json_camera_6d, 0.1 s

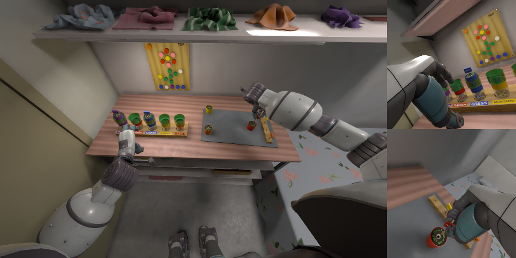R 409 -84 827, 5 59 80, 95 -28 15, 0, tips 22 47 153, 33 68 154, 9 68 154. L -284 53 654, -9 6 99, 37 93 -2, 80, tips 21 -8 153, 33 -107 154, 9 -108 155. Base. Head -8 53. Camera 745, 0 -61 -80
{"right": {"position": [0.409, -0.084, 0.827], "rotation": [-0.313, -0.753, 0.578, 0.948, -0.281, 0.148], "gripper": 0.000, "thumb": [0.022, 0.047, 0.153], "index": [0.033, 0.068, 0.154], "middle": [0.009, 0.068, 0.154]}, "left": {"position": [-0.284, 0.053, 0.654], "rotation": [0.924, -0.369, 0.101, 0.373, 0.927, -0.023], "gripper": 0.080, "thumb": [0.021, -0.008, 0.153], "index": [0.033, -0.107, 0.154], "middle": [0.009, -0.108, 0.155]}, "base": [0.000, 0.000, 0.000], "head": [-0.148, 0.921]}

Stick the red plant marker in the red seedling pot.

{"right": {"position": [0.409, -0.081, 0.831], "rotation": [-0.314, -0.753, 0.578, 0.948, -0.281, 0.148], "gripper": 0.000, "thumb": [0.024, 0.067, 0.145], "index": [0.031, 0.058, 0.150], "middle": [0.008, 0.058, 0.149]}, "left": {"position": [-0.284, 0.054, 0.654], "rotation": [0.924, -0.369, 0.101, 0.373, 0.928, -0.023], "gripper": 0.080, "thumb": [0.021, -0.008, 0.153], "index": [0.033, -0.107, 0.154], "middle": [0.009, -0.108, 0.155]}, "base": [0.000, 0.000, 0.000], "head": [-0.147, 0.921]}
